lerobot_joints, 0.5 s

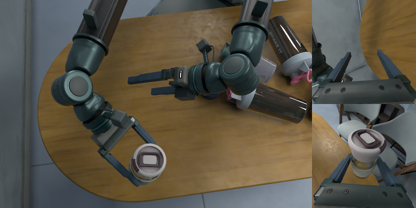R joints -20 235 217 51 -70 100, 865 317 182, 6 80 -60, 100 -2 8, 73. L joints 19 95 115 55 -84 -168, 715 195 187, 36 -73 -57, -38 44 -81, 80. Torso joints 481. Camera 943 400 868, -28 -21 -93, -60 80 0
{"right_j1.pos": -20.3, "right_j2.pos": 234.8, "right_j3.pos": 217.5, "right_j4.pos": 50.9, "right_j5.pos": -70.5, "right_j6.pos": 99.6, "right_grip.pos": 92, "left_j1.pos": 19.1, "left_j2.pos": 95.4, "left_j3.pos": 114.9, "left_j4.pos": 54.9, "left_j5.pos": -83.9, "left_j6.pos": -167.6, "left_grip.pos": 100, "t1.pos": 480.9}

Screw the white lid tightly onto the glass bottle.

{"right_j1.pos": -22.1, "right_j2.pos": 235.6, "right_j3.pos": 218.5, "right_j4.pos": 56.3, "right_j5.pos": -68.8, "right_j6.pos": 103.0, "right_grip.pos": 79, "left_j1.pos": 19.1, "left_j2.pos": 95.4, "left_j3.pos": 114.9, "left_j4.pos": 54.9, "left_j5.pos": -83.9, "left_j6.pos": -167.6, "left_grip.pos": 100, "t1.pos": 481.0}
